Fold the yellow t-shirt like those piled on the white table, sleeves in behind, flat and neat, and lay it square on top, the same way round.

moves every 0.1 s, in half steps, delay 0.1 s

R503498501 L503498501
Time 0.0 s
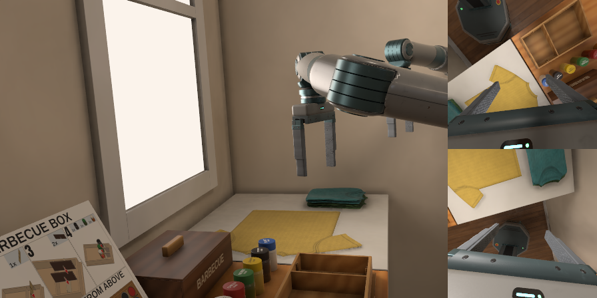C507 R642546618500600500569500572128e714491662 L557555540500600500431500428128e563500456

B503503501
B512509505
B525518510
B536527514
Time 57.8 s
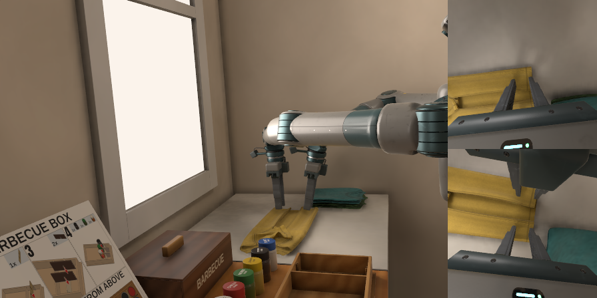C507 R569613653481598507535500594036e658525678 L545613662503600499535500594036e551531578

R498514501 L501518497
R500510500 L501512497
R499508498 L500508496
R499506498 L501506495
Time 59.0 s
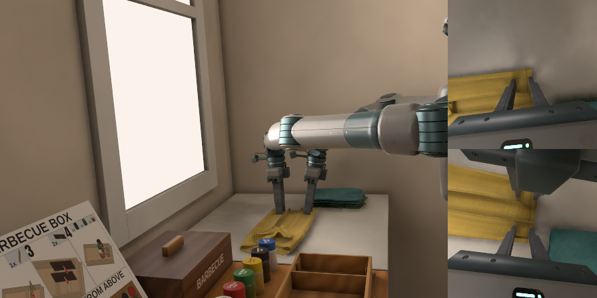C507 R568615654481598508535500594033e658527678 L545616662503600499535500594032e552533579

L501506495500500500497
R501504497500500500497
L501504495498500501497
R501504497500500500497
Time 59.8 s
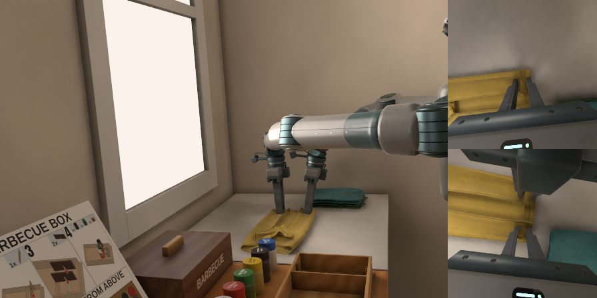C507 R568615654481598508535500594023e658527678 L545616662503600499535500594022e552533579

L501506495499500498497
R502504499500500500497
L502504496500500500497
R502506499500500500497
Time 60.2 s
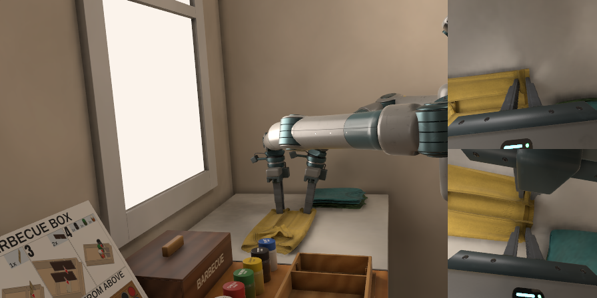C507 R568615654480598508535500594017e658527678 L545616662503600499535500594016e552533579

R501504497 L500504496500500500497
R501504497500500500497 L500506496
L501506495499500498497
R501506497500500500497
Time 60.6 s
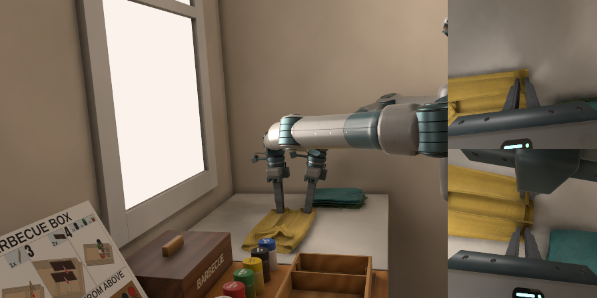C507 R568615654480598508535500594012e658527678 L545616662503600499535499594012e552533579

L501506495500500500497
R502504499500500500497
hold
hold
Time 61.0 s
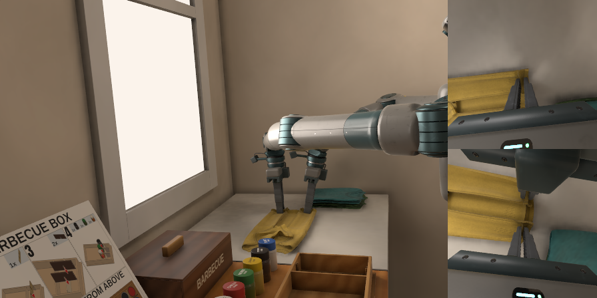C507 R568615653480598508535500594007e658527678 L545616662503600500535499594010e551533578

hold
hold
R501506497
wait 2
R502502499499500498497 L502502496497500499497
R502498499499500498504 L502498496
R501492497 L502492496
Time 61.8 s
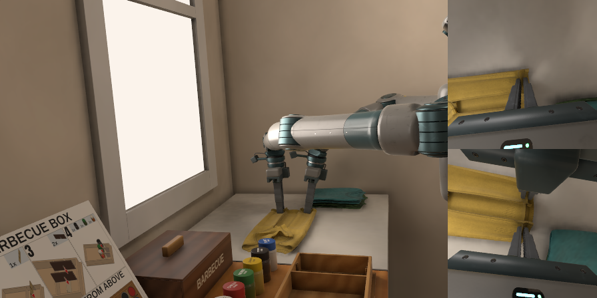C507 R568615653480598507535500594007e658527678 L545616662503600499534500594008e552533579

R501484497 L501484495
R500474496502500499500 L501472495502500499497
R499464494 L500462493503500498500
R497454490503500498500 L498454489505500497500
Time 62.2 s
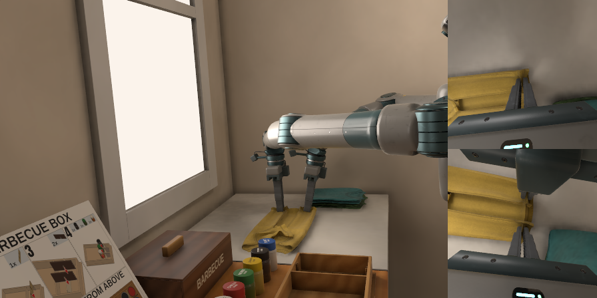C507 R568612653481598507535500594007e658526678 L545613661504600499535500594007e551531578

R497448488504500500500 L495448487505500497500
R494440482506500499500 L494440482505500497500
R493436476 L493436476505500497500
R490432471503502498500e475454485 L492432470508500498500
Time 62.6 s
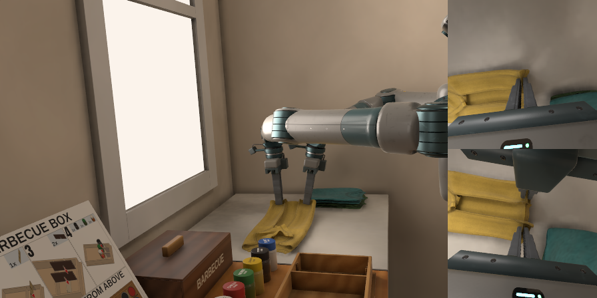C507 R567603651481598510535497594007e657521677 L544603659505600502534496594007e545525573

R489432465503502498500e471456482 L489432465508500498500
R486434460505500497500e470456481 L487432459507500496500
R485436455506500499500e466462478 L485436455507500496500
R483438452506500499500e461460474 L483438452
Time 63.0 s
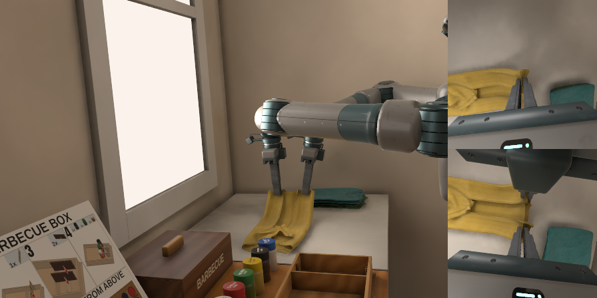C507 R565592645482598513535494594007e653513674 L541593653506600506534492594007e537518565

R483442447 L483442447507500496500
R480444442504500500500 L481444444
R478448439504500500500 L480448438507500496500
R476452435506500499500 L479452436507500496500
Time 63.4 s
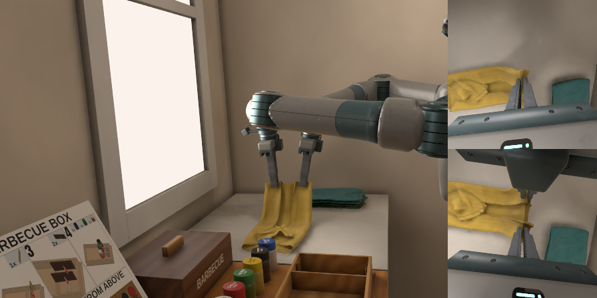C507 R562585637482597515535492593007e647507670 L539585646507599509534489593007e529513554

R477456433 L477454433507500496500
R476462431506502499500 L477460430505500497500
R476466428 L476464428505500497500
R475472426504500500500 L475470426505500497500
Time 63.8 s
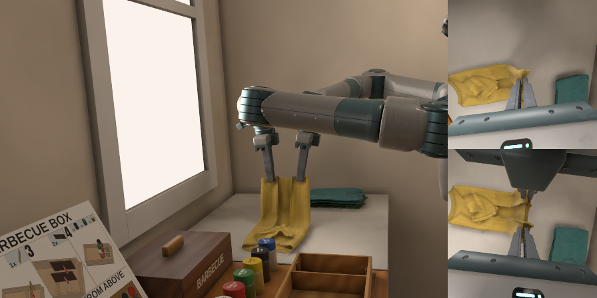C507 R558579627483597518536489593007e638502663 L535579635509599513534485593007e522509541

R474476425504500500500e444478447 L474474425507500496500
R473480423504500500500 L473480423507500496500
R473484423504500500500 L473484423508500498500
R475490422504500500500 L474488425506500499500
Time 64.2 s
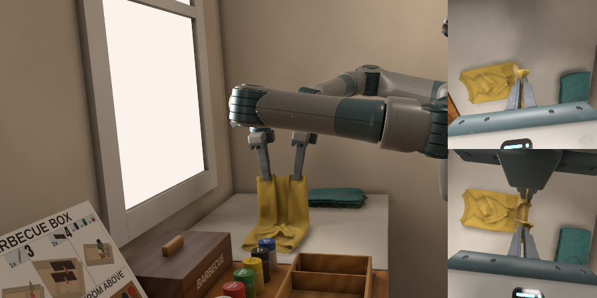C507 R554575615484597520535487593007e630499655 L530576623511598517534480592007e516508527

R475494426504500500500 L475494426505500497500
R477500430504500500500 L478498432505500497500
R480502438 L480502435505500497500e483506431
R484506445504500500500 L484504445e487506438
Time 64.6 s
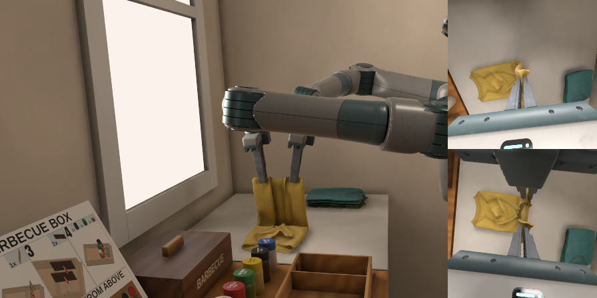C507 R549575604484596522536484592007e621498646 L526575612512597520533477591007e512509514

R486506453 L486506453503500498500
R489506462 L489506462
R492506470 L492506470502500499500
R494504478 L495504480502500499500
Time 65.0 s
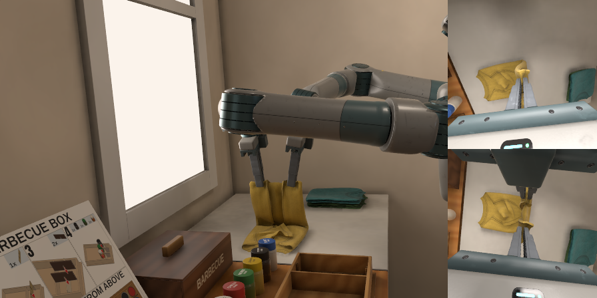C507 R547576597485596524535483592007e617498640 L524576605512597522533475591007e511510506

R498504485 L498502485
hold
hold
R502498499502500499500
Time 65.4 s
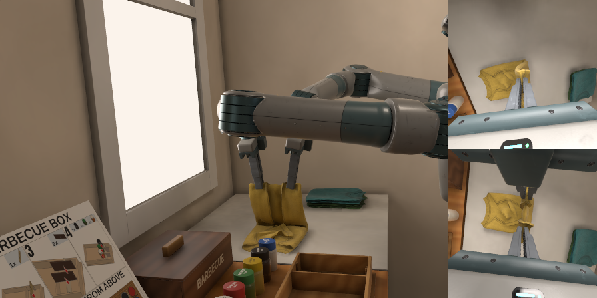C507 R546577595485596524536483592007e616499639 L523577603513597523533474591007e511511503

hold
L502498499
hold
hold
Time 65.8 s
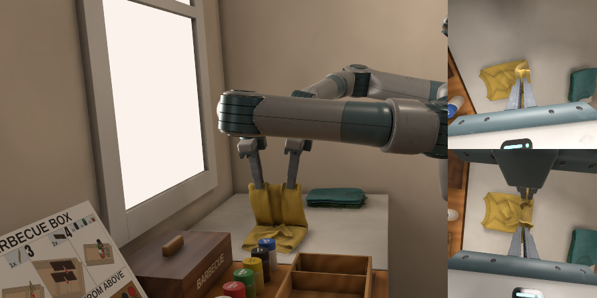C507 R546577595485596524535482592007e615499639 L523577603513597522533475591007e511511503

L503498501
R506498503 L505498504
hold
hold
hold
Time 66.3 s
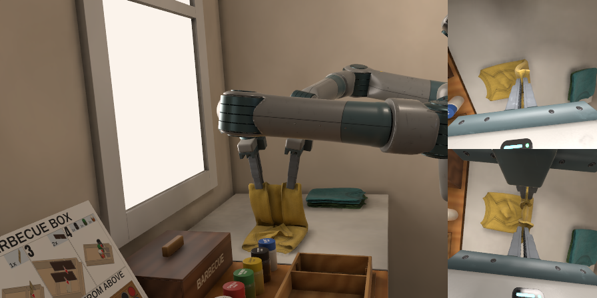C507 R547577595485596524535482592007e615499639 L523577604513597522533475591007e511511504

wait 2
R501496495500502500500 L503498494503500501500
R500496488501502502500 L502498487505500501500
R497498479 L497500479
R493504472 L493506472504500500500
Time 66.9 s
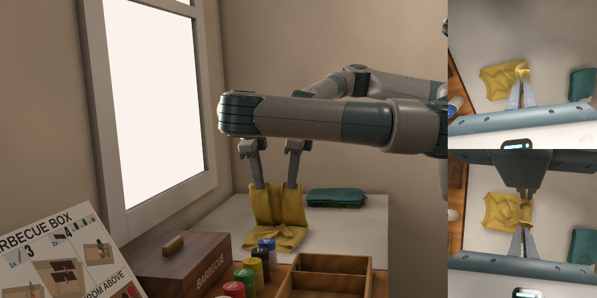C507 R546577594485596525536482592007e615499638 L523577602512596524533473591007e510511501

R489514462503500501500e474506464 L489514462506500499500
R485522455 L486522457
R484528449504500500500 L484528449506500499500
R483532447504500500500 L484532449505500497500
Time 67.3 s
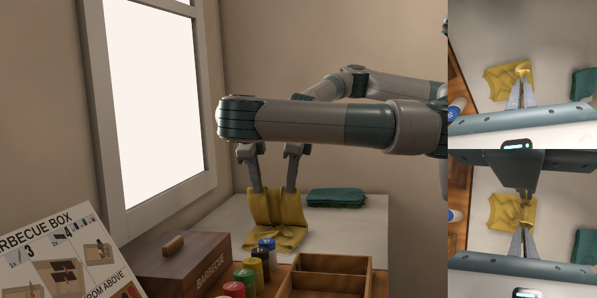C507 R544580587485595526536481591007e610500632 L521580596513595527533470590007e510514493

R485538451504502500500 L484538449505500497500
R486542453504500500500 L486540453505500497500
R486544457504500500500 L486544457506500499500
R487546459504500500500 L487548459506500499500
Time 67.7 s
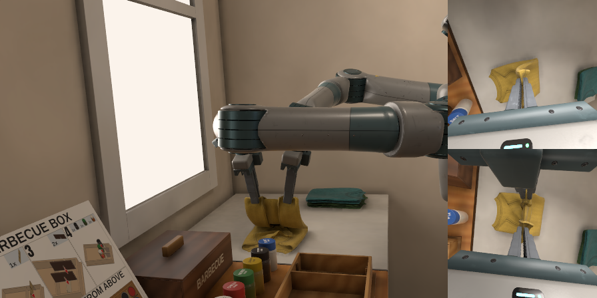C507 R541587580486595528536478591007e605504624 L518587588514594530532467589007e510519484

R489550465 L490550464508500498500
R491554468504500500500 L491554468
R491556473504500500500e478532459 L491554473508500498500
R495556475504500500500e478534459 L494556478e504528472
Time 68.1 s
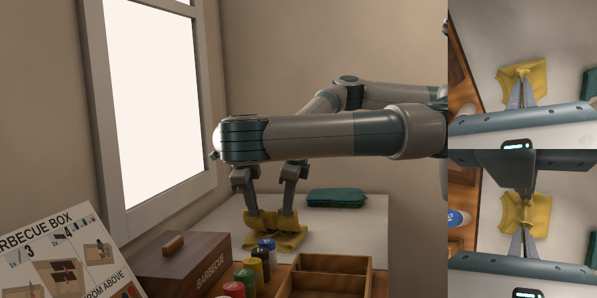C507 R539595574487594531536476590007e601510617 L516595583515593533532464588007e510524477

R496556481 L496556481506500499500e503524477
R498554485504500500500 L499554487506500499500
R499548491 L499548491506500499500
R500540496 L501540495
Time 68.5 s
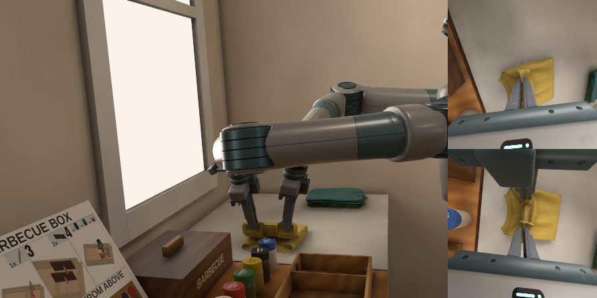C507 R538604572487594533536474589007e598514612 L515604581516592536531461586007e511528473

R502528496503500501500 L501528497503500498500
R503520498 L502520499
hold
hold
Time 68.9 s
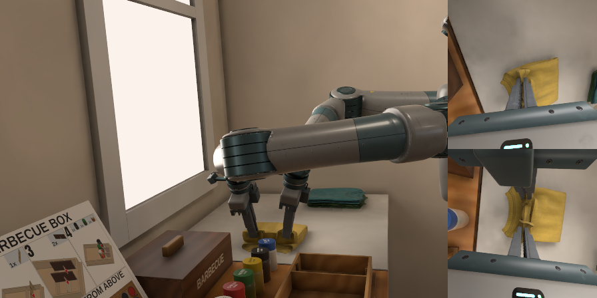C507 R538608571487593534536473589007e598517611 L515609580517591537531459586007e511530472

hold
hold
hold
R502498499498500501524 L503498498498500501523
L503496498497500502500
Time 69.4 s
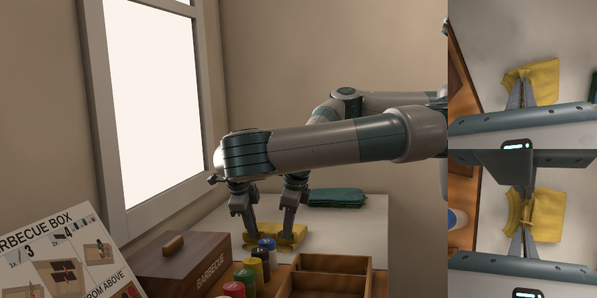C507 R538609571487593534536473589021e598517611 L514609580517591537531459586021e511530472

R501496497494500501500 L502496496491500505500
R501496495490500503500 L501494495487500505500
R499494491489500504500 L499494491483500507500
R500496488487498505500 L497496488481500507500
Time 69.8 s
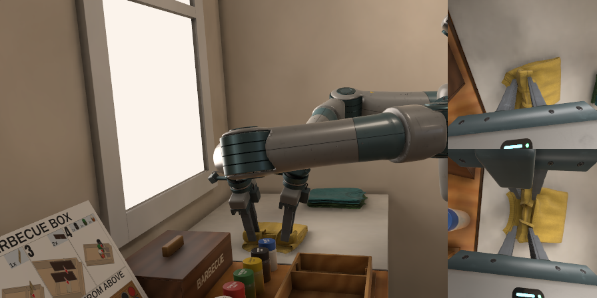C507 R538608571486594530537477590031e598518613 L514608579515594532532465588030e510529475

R499496487487498505500 L496496486479500508500
R498498485487498505500 L496496486479500508500
R497500483487498505500 L495498484482500508500
R496502481487498505500 L496502481483500507500
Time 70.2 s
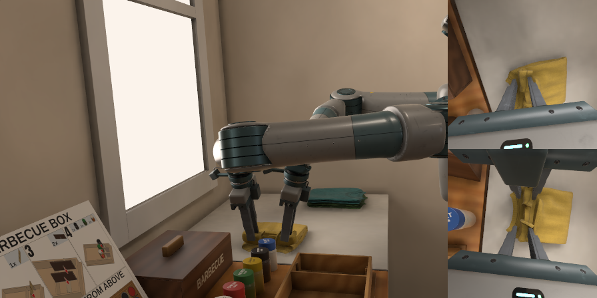C507 R537608568483596523536484592031e599519617 L513608577511597522533476591030e510527479

R495504480487498505500 L494504478483500507500
R494504478487498505500 L494504478482500506500
R493506476487498505500 L493504476482500506500
R493504476489498504500 L495504475484500505500
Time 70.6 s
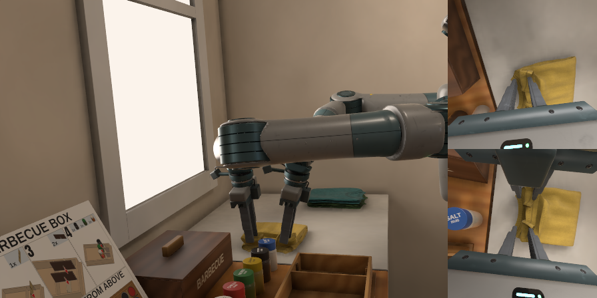C507 R536609565480597516536492593031e600521619 L512609574508599513534485593030e509525482

R493504476489498504500 L495502475485500506500
R492500475489498504500 L495500475487500505500
R492496475489500504500 L493496476487502505500
R492494475489500504500 L493494476489502504500
